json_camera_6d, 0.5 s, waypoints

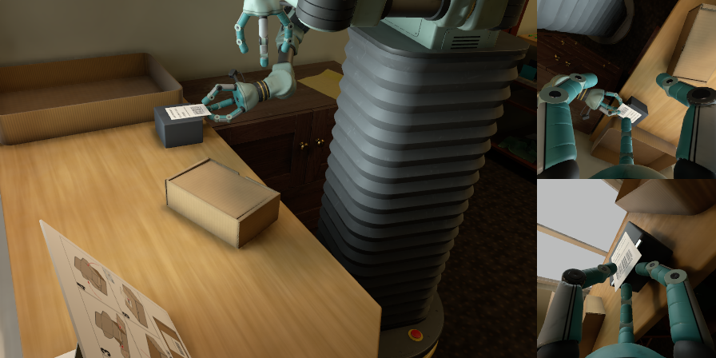R -173 -203 1312, -90 35 -26, 13 78 62, 31, tips 0 -24 146, 20 12 146, -20 12 146. L -9 -298 1058, 2 80 60, 0 60 -80, 93, tips 0 55 147, 47 -27 147, -47 -28 147. Base. Camera 1482, 6 -83 -55
{"right": {"position": [-0.173, -0.203, 1.312], "rotation": [-0.416, -0.524, 0.743, 0.127, 0.776, 0.618], "gripper": 0.031, "thumb": [0.000, -0.024, 0.146], "index": [0.020, 0.012, 0.146], "middle": [-0.020, 0.012, 0.146]}, "left": {"position": [-0.009, -0.298, 1.058], "rotation": [1.000, -0.018, -0.018, -0.004, 0.596, -0.803], "gripper": 0.093, "thumb": [0.000, 0.055, 0.147], "index": [0.047, -0.027, 0.147], "middle": [-0.047, -0.028, 0.147]}, "base": [0.000, 0.000, 0.000]}

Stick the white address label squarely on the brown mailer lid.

{"right": {"position": [-0.179, -0.201, 1.309], "rotation": [-0.416, -0.524, 0.743, 0.128, 0.775, 0.618], "gripper": 0.031, "thumb": [0.000, -0.022, 0.146], "index": [0.018, 0.011, 0.146], "middle": [-0.019, 0.011, 0.146]}, "left": {"position": [-0.008, -0.298, 1.057], "rotation": [1.000, -0.015, -0.015, -0.003, 0.596, -0.803], "gripper": 0.093, "thumb": [0.000, 0.055, 0.147], "index": [0.047, -0.027, 0.147], "middle": [-0.048, -0.028, 0.147]}, "base": [0.000, 0.000, 0.000]}
